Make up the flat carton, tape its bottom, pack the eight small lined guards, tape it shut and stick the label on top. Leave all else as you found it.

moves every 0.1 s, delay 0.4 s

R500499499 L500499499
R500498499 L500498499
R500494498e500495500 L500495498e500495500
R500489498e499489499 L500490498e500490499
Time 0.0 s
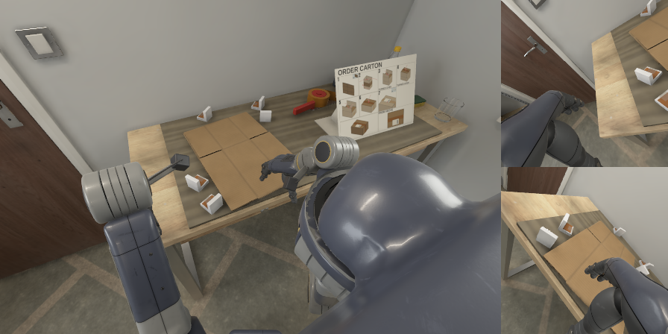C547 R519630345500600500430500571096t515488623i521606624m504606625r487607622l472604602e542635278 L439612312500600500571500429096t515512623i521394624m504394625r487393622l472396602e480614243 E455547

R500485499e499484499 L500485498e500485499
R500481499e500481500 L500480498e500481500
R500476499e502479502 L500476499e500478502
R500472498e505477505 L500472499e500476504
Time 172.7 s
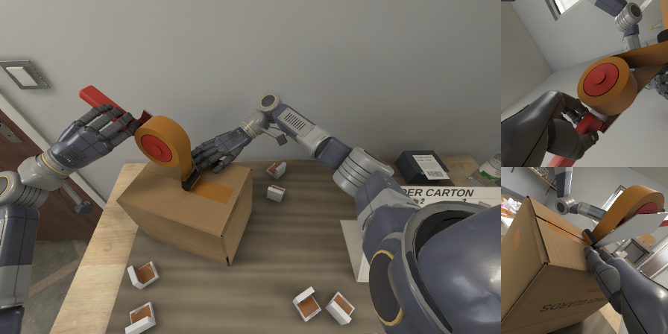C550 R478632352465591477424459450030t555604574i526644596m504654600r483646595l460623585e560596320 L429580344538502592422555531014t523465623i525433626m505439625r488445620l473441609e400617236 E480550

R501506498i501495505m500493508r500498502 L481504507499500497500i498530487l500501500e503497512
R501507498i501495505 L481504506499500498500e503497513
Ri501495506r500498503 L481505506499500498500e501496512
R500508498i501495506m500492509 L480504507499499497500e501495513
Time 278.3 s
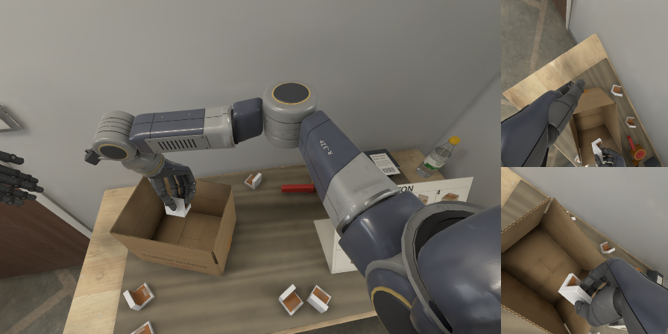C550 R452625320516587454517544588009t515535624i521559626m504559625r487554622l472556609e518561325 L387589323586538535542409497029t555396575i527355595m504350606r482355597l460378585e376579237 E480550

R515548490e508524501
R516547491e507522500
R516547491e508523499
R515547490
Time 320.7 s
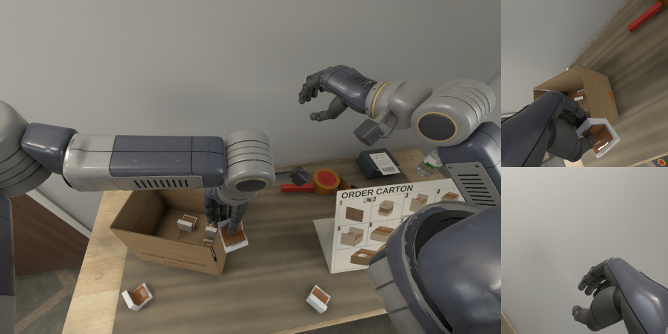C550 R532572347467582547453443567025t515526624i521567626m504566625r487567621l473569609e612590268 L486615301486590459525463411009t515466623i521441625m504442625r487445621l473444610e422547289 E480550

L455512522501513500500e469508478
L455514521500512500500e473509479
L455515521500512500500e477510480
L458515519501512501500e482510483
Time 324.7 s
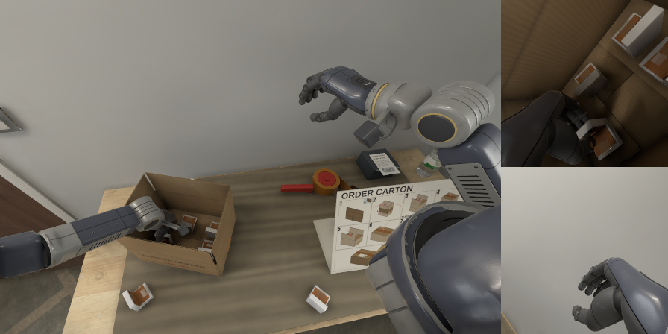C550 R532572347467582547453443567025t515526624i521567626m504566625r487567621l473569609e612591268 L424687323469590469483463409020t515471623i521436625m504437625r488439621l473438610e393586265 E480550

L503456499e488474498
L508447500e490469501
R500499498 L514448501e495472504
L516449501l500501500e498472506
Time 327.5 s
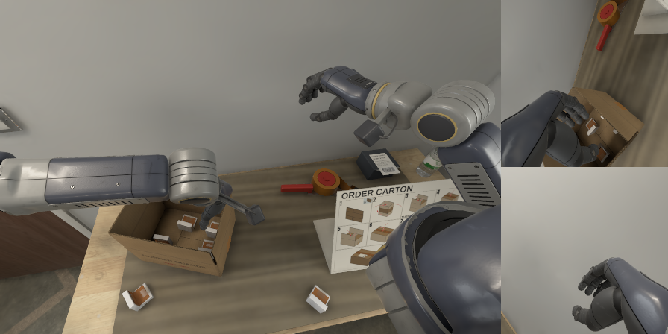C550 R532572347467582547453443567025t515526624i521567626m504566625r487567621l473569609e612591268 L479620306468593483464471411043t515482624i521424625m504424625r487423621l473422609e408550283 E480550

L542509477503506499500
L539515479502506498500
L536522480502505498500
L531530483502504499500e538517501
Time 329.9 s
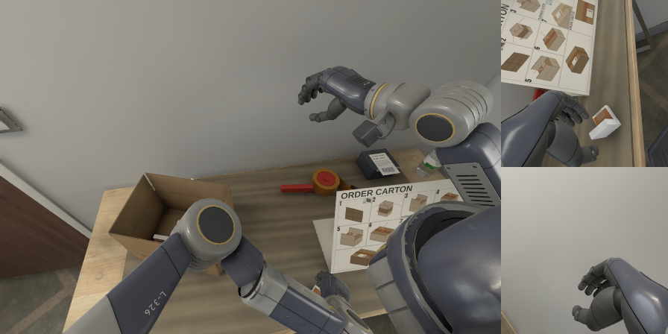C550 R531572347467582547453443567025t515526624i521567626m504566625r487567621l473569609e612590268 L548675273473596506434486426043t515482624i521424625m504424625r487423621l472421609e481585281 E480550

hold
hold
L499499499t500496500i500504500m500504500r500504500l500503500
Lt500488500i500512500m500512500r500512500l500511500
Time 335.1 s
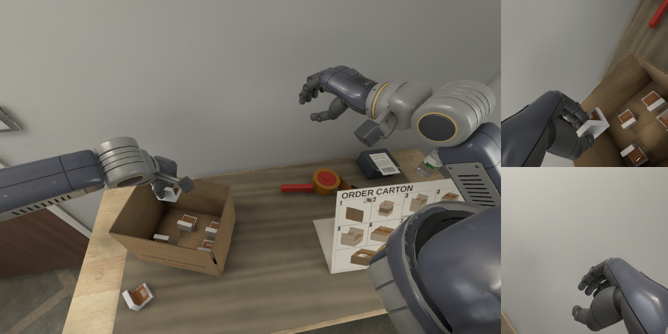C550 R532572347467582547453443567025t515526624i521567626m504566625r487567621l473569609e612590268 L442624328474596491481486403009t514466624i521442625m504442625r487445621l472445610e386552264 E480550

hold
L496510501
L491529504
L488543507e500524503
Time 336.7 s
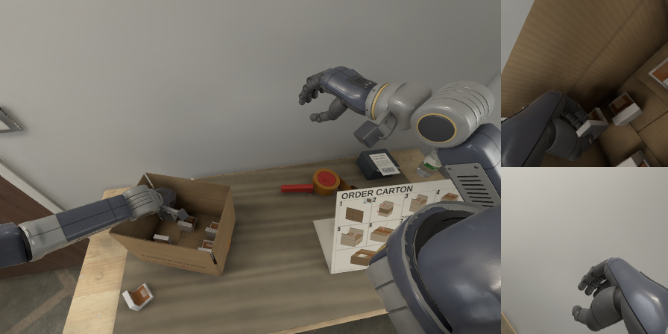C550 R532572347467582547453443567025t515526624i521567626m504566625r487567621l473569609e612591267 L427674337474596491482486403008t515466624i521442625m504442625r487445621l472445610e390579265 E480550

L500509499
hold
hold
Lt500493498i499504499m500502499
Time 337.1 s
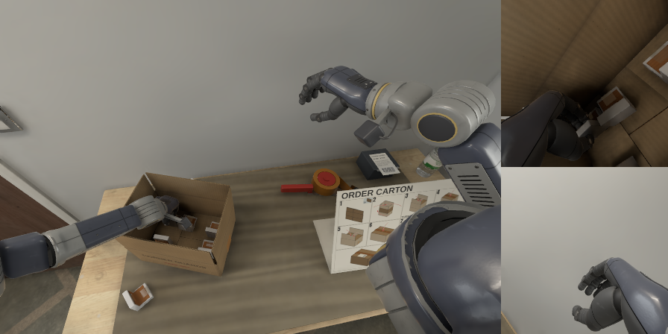C550 R532572347467582547453443567025t515526624i521567626m504566625r487567621l473569609e612591268 L427685337474596491482486403008t515466624i521442625m504442625r487445621l472445610e393588265 E480550

Lt500498500i500501500m500501500
Lt500501500i500499500m500499500r500499500l500499500
Lt500502500i500498500m500498500r500497500l500497500
Lt500503500i500497500m500496500r500496500l500496500
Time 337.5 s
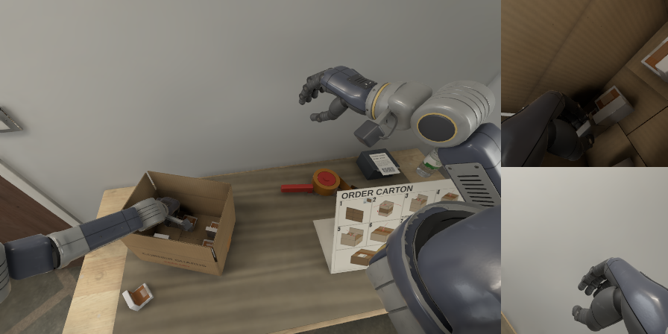C550 R532572347467582547453443567025t515526624i521567626m504566625r487567621l473569609e612591267 L427687337474596491482486403008t515466624i521442625m504443625r487445621l472445610e394590265 E480550

Lt500504500i500496500m500496500r500495500l500495500
Lt500505500i500495500m500493500r500491500l500491500
Li500495500
Li500497500l500492500
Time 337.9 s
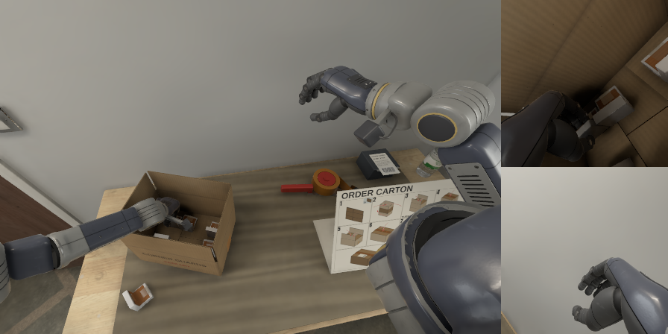C550 R532572347467582547453443567025t515526624i521567626m504566625r487567621l473569609e612591267 L427687337474596491482486403012t514468624i521440625m504441626r487443621l472443609e394590265 E480550

Lt501501500r500498501
L500496498e500495503
L501477498e493483502
L503456498l501500500e487473500
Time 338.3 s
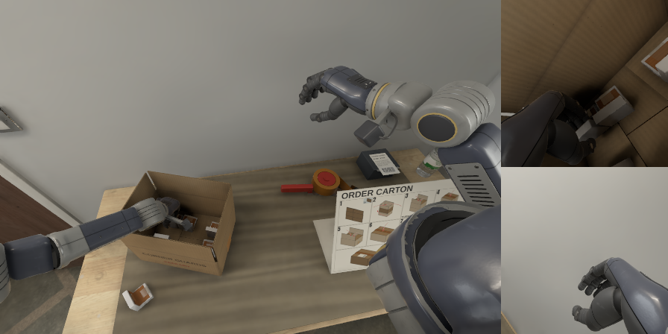C550 R532572347467582547453443567025t515526624i521567626m504566625r487567621l473569609e612591267 L427687337474596491482486403023t514472624i521435625m504434625r487435621l472435610e394590265 E480550

L507447494e486469499
L512447490e489468500
L514448489
L514448490
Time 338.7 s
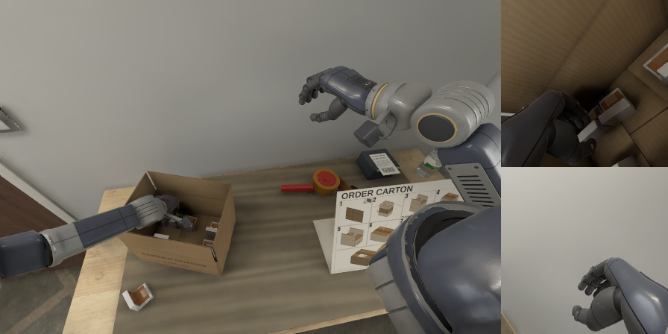C550 R532572347467582547453443567025t515526624i521567626m504566625r487567621l473569609e612591267 L427683337474596491482486403025t515473624i521433625m504433626r487433622l472430610e393586265 E480550

L515448490e496470501
L515448490e498468502
L515448490e499470501
L513452490e499473499
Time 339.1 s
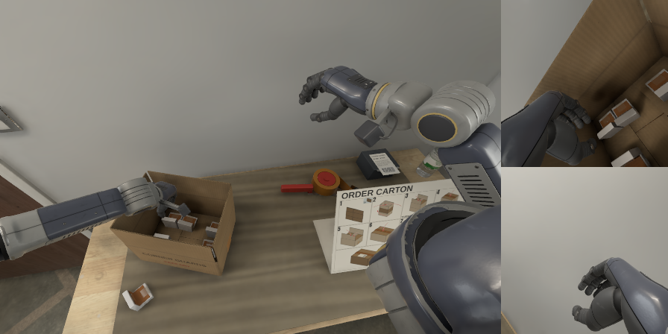C550 R532572347467582547453443567025t515526624i521567626m504566625r487567621l473569609e612591268 L432657334474596492482487403025t515473624i521433625m504433626r487433622l473430610e387573264 E480550

L508471493e500483500
L503491497
hold
L499500500
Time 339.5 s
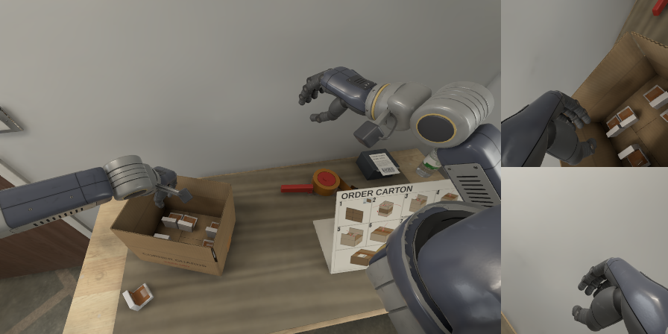C550 R532573347467582547453443567025t515526624i521567626m504566625r487567621l473569609e612592267 L439635330474596492481487403025t515473624i521433625m504433626r487433622l473430610e386561264 E480550

hold
hold
Re502501505 L491489482498505498500t500505501i500495500m500495500r500495500l500495500
L481480466496509495500l500496500
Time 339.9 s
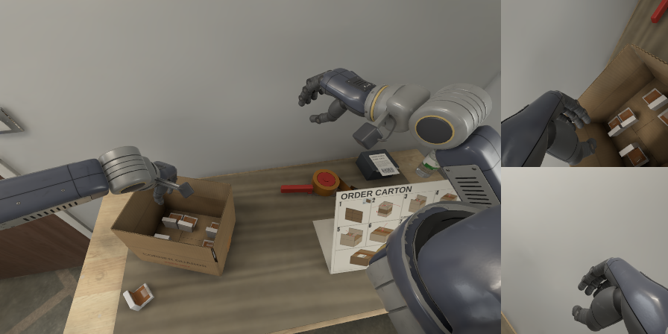C550 R532573347467582547453443567025t515526624i521567626m504566625r487567621l473569609e612592267 L440630329474596491482486403025t515473624i521433625m504433626r487433622l473430610e386556264 E480550

L475478456495511494500t500508500i500492500m500492500r500492500l500492500
L474481453495511494500
L476488455495512493500e483493442
L478493460494513493500e488499446
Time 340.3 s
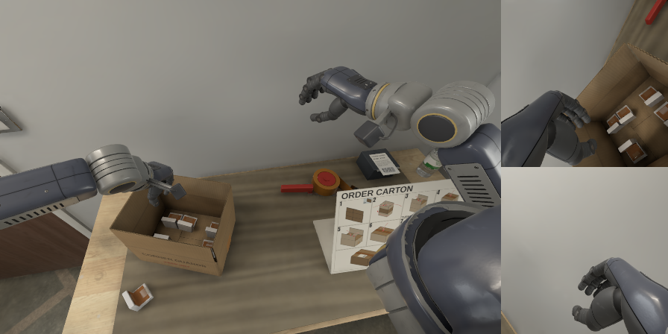C550 R532572347467582547453443567025t515526624i521567626m504566625r487567621l473569609e612591267 L439628326475596491479485403027t515474624i521432625m504432626r487432622l473429610e383554261 E480550

L478496461494513493500
L478499459494513493500
L477501458494513493500
L478504459494512493500
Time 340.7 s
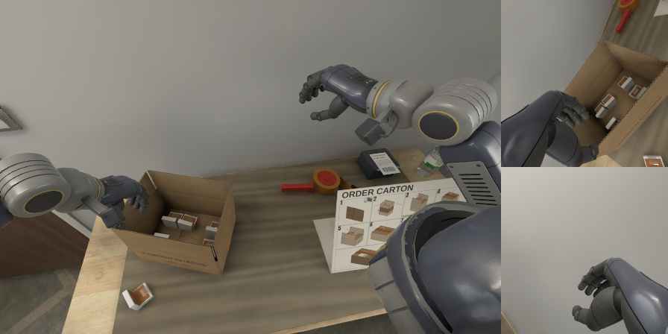C550 R532571347467582547453443567025t515526624i521567626m504566625r487567621l473569609e613590268 L428619306483598487459481411043t515482624i521424625m504424626r487424622l473421610e374550236 E480550

L481510464494512493500e504514465
L484517470495511494500
L488525478497507497500
L492532485
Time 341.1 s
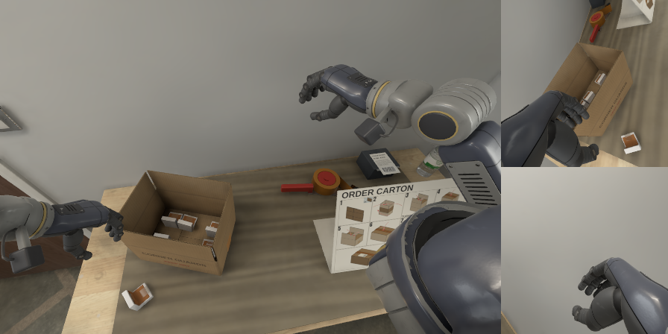C550 R532571347467582547453443567025t515526624i521567626m504566625r487567621l473569609e612590268 L418619288490598482441479422043t515482624i521424625m504424626r487424622l473421610e371555212 E480550

L496539491e503519495
L499544495e502521501
L500547497e502523505
L500548499e503526506
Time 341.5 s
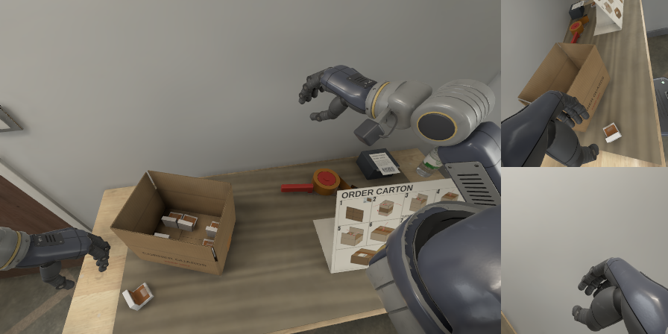C550 R532572348467582547453443567025t515526624i521567626m504566625r487567621l473569609e612590268 L412628277494597478430480432043t515482624i521424625m504424626r487424622l473421610e374562200 E480550

L500548500e503524506
L500549499
L500548499
L501545499
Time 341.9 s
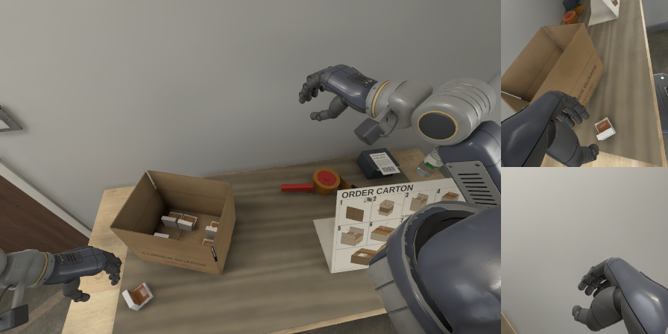C550 R532571348467582547453443567025t515526624i521567626m504566625r487567621l473569609e612590269 L412648275494597477430479432043t515482624i521424625m504424626r487424622l473421610e375572199 E480550

L501527499
L500508499
hold
hold
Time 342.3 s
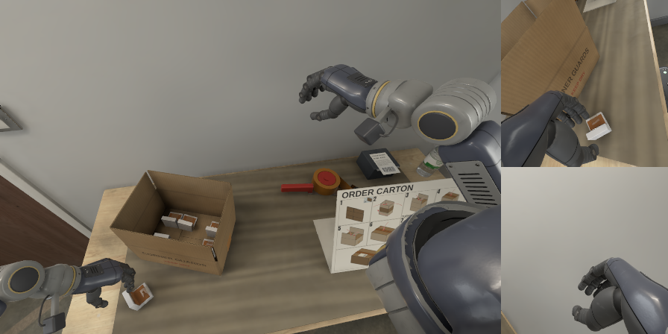C550 R532571347467582547453443567025t515526624i521567626m504566625r487567621l473569609e612590268 L411667275494597477430479432043t515482624i521424625m504424626r487424622l473421610e377583202 E480550

hold
hold
L500515500
L501530501500501500500e504515511
L502532500
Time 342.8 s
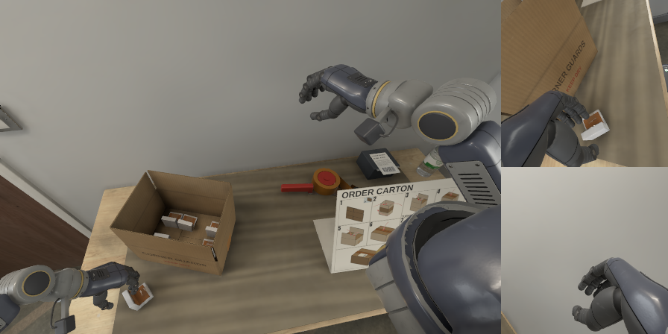C550 R532571347467582547453443567025t515526624i521567626m504566625r487567621l473569609e612590268 L411674275494597477430480432043t515482624i521424625m504424626r487424622l473421610e378588203 E480550

L501526499
L500514499
L500504499
hold
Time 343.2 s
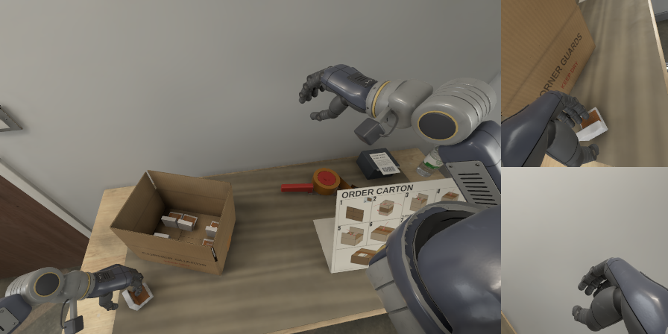C550 R532571348467582547453443567025t515526624i521567626m504566625r487567621l473569609e612590269 L412683276494597477429479433043t515482624i521424625m504424626r487424622l473421610e379591205 E480550

Lt500495500i500505500m500505500r500505500l500502500
Lt500487500i500512500m500513500r500513500l500510500
Li500512500m500513500r500513499
Lt500489500i500513500m500513500r501513499l500510500
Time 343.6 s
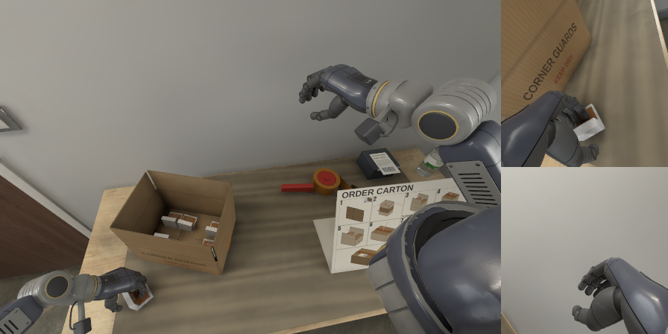C550 R532571347467582547453443567025t515526624i521567626m504566625r487567621l473569609e612590268 L412688275494597477429479433043t515482624i521424625m504424626r487424622l473421610e381595206 E480550

Lt500491500i500506500m500506500r501506500l500511500
Lt500501500i500505499m500505499r500504500l500506500
Lt500498499i499502499m501501499r500504500l500508499
Lt501493497i499504498m501502498
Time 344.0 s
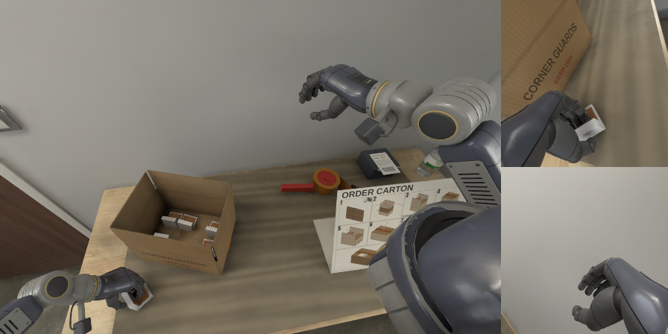C550 R532571347467582547453443567025t515526624i521567626m504566625r487567621l473569609e612590268 L412688276494597477429479433019t515471624i521436626m504436626r487437622l473431610e381595206 E480550

Lt501488496i499504498
Ll500501500
Li500507498m500503499r500502499l500501500
hold
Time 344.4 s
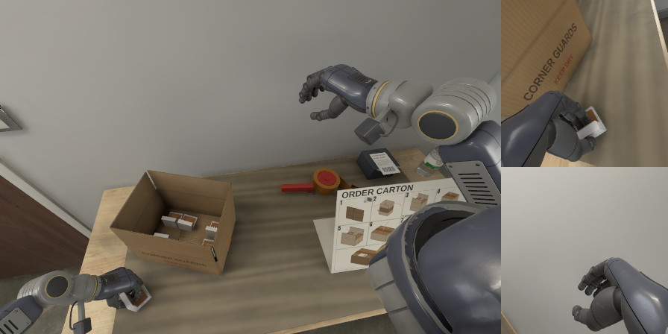C550 R532571347467582547453443567025t515526624i521567626m504566625r487567621l473569609e612590269 L412688276493597477429479433014t515470625i521440626m504440626r488443622l472441609e381595206 E480550

hold
L500479499
L500458499
L500450499e489471494
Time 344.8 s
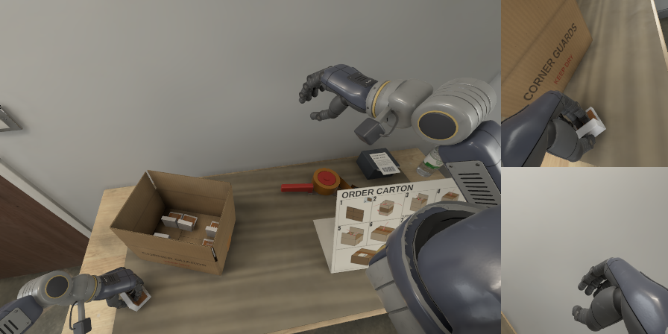C550 R532571347467582547453443567025t515526624i521567626m504566625r487567621l473569609e612590269 L412688276494597477429480433012t516467623i521440625m504441625r488444622l472444609e381595206 E480550

L501451499e490471496
L501451499e492472495
L501451499
L500451499
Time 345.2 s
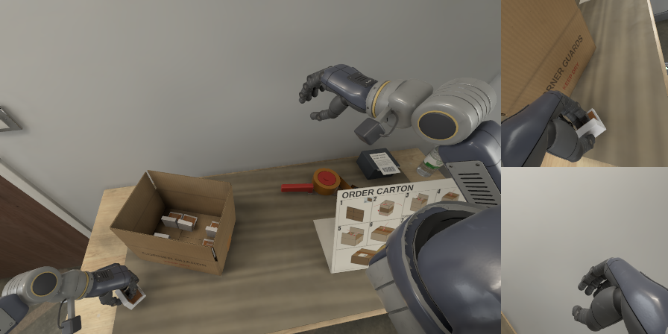C550 R532571347467582547453443567025t515526624i521567626m504566625r487567621l473569609e613590268 L412679276493597478429480433011t516467623i521440625m504441625r487444621l472444609e379590204 E480550

L500451499
L500451500e496473498
L501451500e497473499
L502452501e498475502
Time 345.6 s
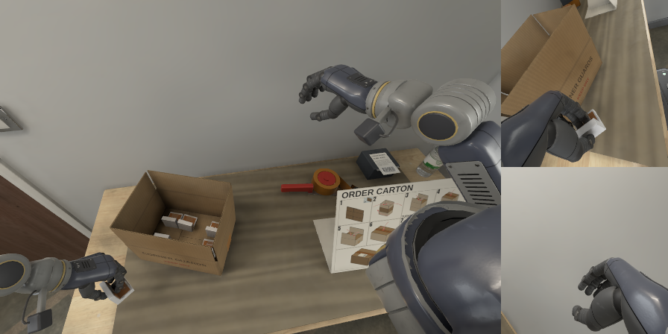C550 R532571347467582547453443567025t515526624i521567626m504566625r487567621l473569609e612590268 L412655276493597478429480432010t516466623i521441625m504441625r487444621l472444609e376578201 E480550

L503455503e498478504
L506462508499499500500e496482511
Re500499500 L510469514499497500500t499493499m500502500r500502499e496484517
L515477521500493499500e495486522
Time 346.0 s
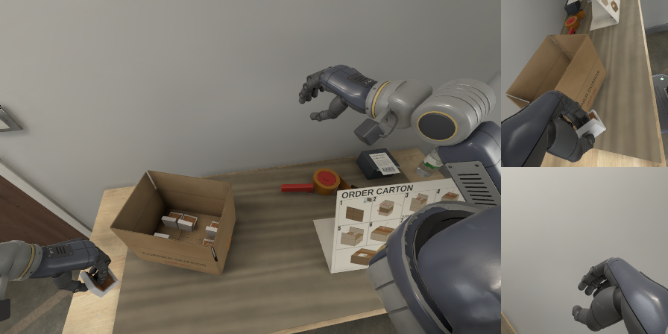C550 R532572348467582547453443567025t515526624i521567626m504566625r487567621l473569609e612590268 L412636276493597478429479433010t516466623i521441625m504441625r487444621l472444609e374567199 E480550

L519483526500489499500e496485529
L522490532500486500500t500491497i500507498m500503499l500502500
L525496536500486500500
L527499537500486500500
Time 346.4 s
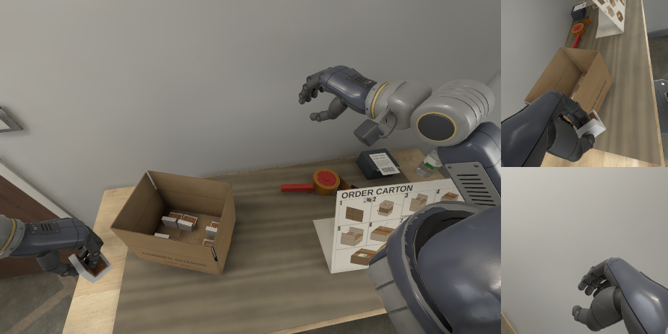C550 R532572348467582547453443567025t515526624i521567626m504566625r487567621l473569609e612590268 L415618281494597477431479430010t515466624i521441625m504441625r487445621l472444609e373558203 E480550

L527500537501486500500e505489548
L526502536501486500500e507489545
L525505534501486500500e510492544
L526509536501487500500e513496545
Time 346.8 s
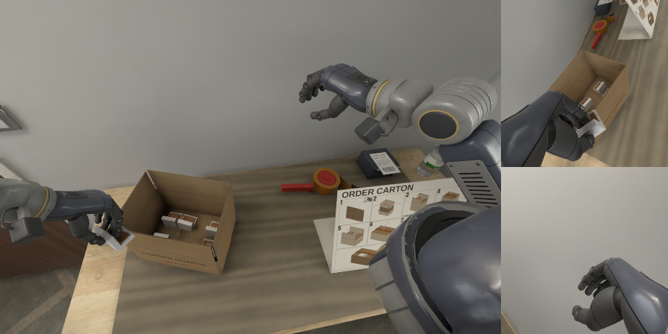C550 R532571347467582547453443567025t515526624i521567626m504566625r487567621l473569609e613590269 L425614295499597475446479418009t515466624i521441625m504442625r487445621l472446609e371552218 E480550

L528514539501487500500e518500549
L527519538501487500500e521505548
L524520533501488500500e520508540
L514513518e513505523
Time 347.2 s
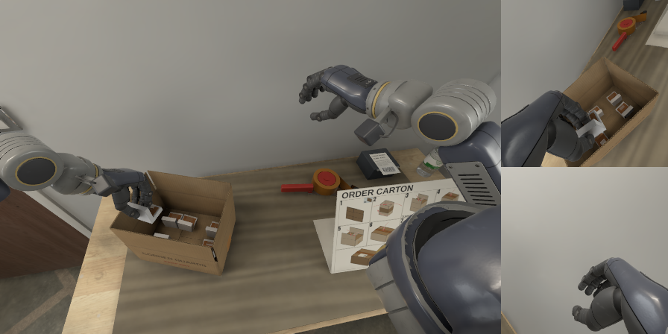C550 R532571347467582547453443567025t515526624i521567626m504566625r487567621l473569609e612590268 L437616312504597476465479409009t515466623i521442625m504442625r487445621l472446609e374548239 E480550

L504504504501498500500e504503507
hold
L498499497
hold
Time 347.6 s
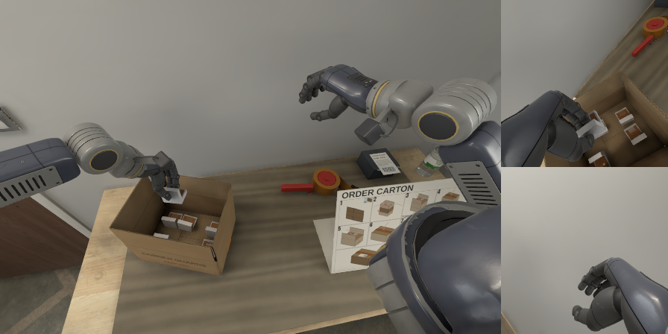C551 R532571347467582547453443567025t515526624i521567626m504566625r487567621l473569609e612590268 L448624327508597477481479404009t515466623i521442625m504442625r487445621l472446609e383549258 E480550

hold
hold
L499500500
hold
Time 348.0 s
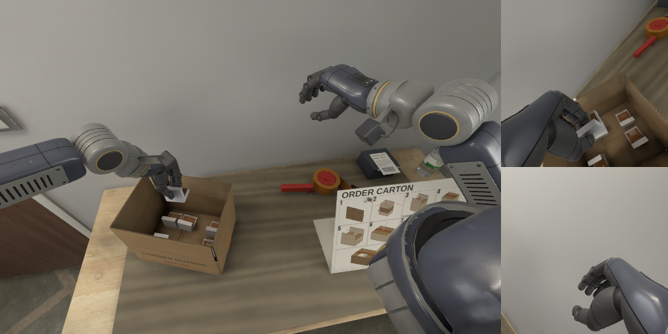C550 R532571347467582547453443567025t515526624i521567626m504566625r487567621l473569609e613590268 L448624328508597478482479404009t515466623i521442625m504442625r487445621l472446609e384550261 E480550

hold
L500499498
hold
L501510500
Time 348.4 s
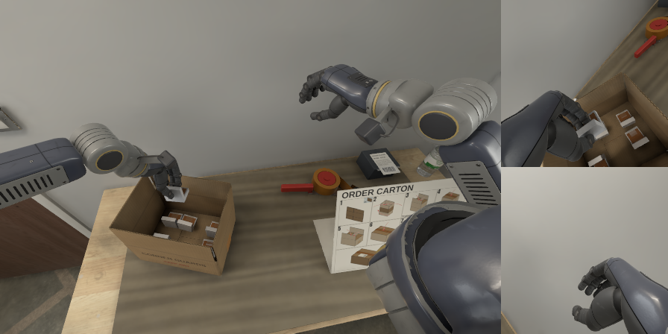C550 R532571347467582547453443567025t515526624i521567626m504566625r487567621l473569609e612590268 L448624328508597478482479404009t515466623i521442625m504442625r487445621l472446609e384550260 E480550

L504530502t501492498m500503499
L506544503e506524512
Re499500502 L506548504e509525514
L505548504e511527514
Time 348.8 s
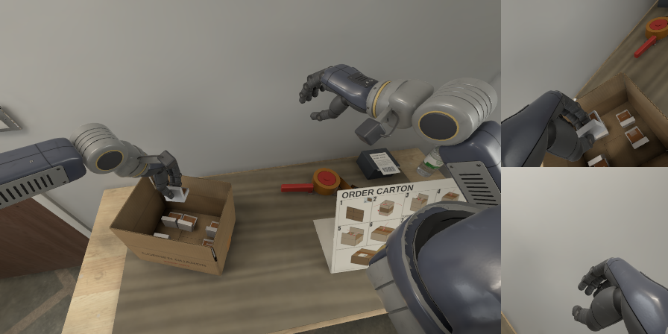C550 R532571347467582547453443567025t515526624i521567626m504566625r487567621l473569609e612590268 L448625328508597478482480404009t515466623i521442625m504442625r487445621l472446609e384550260 E480550

L506548503e511528512
L506547503
L506547503
L504544502e514530507
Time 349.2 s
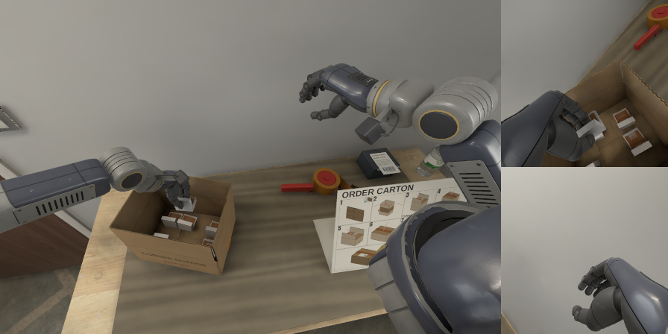C550 R532571347467582547453443567025t515526624i521567626m504566625r487567621l473569609e612590268 L450644330508597477482479404009t515466624i521442625m504442625r487445621l472446609e387559265 E480550

L503538502e513523506
L501532501e511520504
L500528499e509518502
L499526498
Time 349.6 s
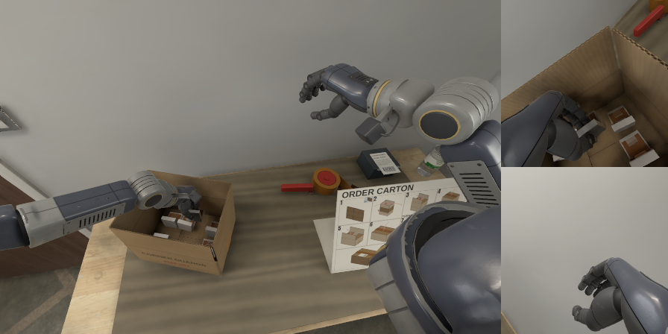C550 R532571347467582547453443567025t515526624i521567626m504566625r487567621l473569609e612590268 L453662332508597477482479404009t515466624i521442625m504442625r487445621l472446609e392572270 E480550

L500526499
L499519499
L499508499
hold
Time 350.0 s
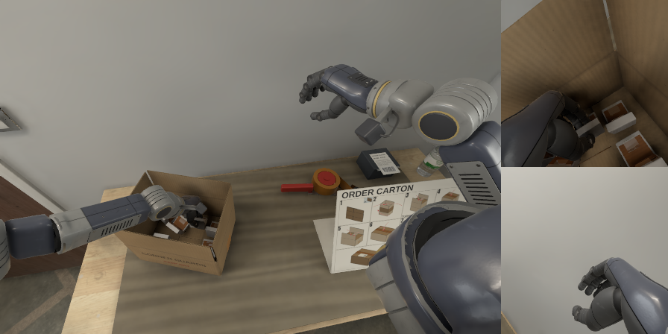C550 R532571347467582547453443567025t515526624i521567626m504566625r487567621l473569609e612590268 L454679332508597477482479404009t516466624i521442625m504443625r487446621l472446609e396582271 E480550

hold
hold
hold
L500500498
